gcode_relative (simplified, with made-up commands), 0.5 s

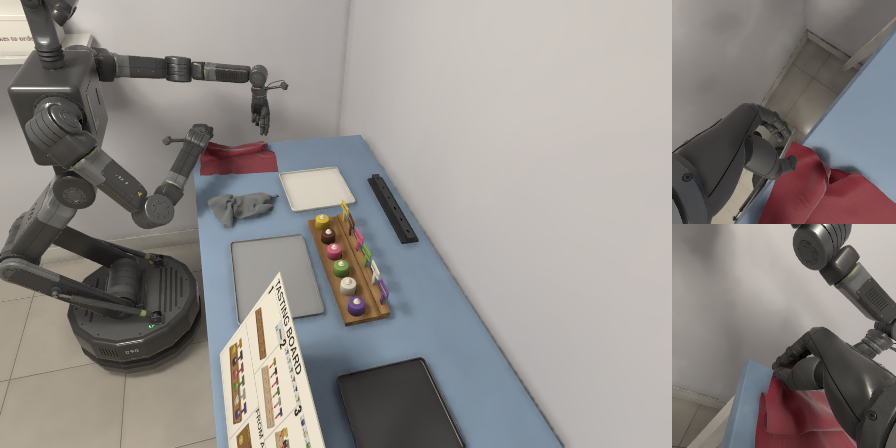R 366 161 868, 5 48 -88, 10 87 48, 0, tips 17 43 124, 24 49 125, 6 47 125, -10 43 56, -22 42 51. L 617 242 860, -18 -62 -76, -22 -73 65, 29, tips 15 -24 124, 24 -68 125, 6 -69 125, -10 -41 66, -21 -39 59. Base. Camera 427 -1374 1770, 24 72 -66, 96 -26 7

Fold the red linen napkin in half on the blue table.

T1 G91 G1 X0.0 Y0.3 Z0.0 A0.0 B0.0 C0.0 S0.1
T2 G91 G1 X-13.2 Y-2.3 Z-15.7 A0.1 B0.1 C6.8 S14.5
T2 M100 (thumb) 0.7 -9.8 -2.0
T2 M100 (index) -0.5 6.6 -0.9
T2 M100 (middle) 0.0 5.8 -1.0
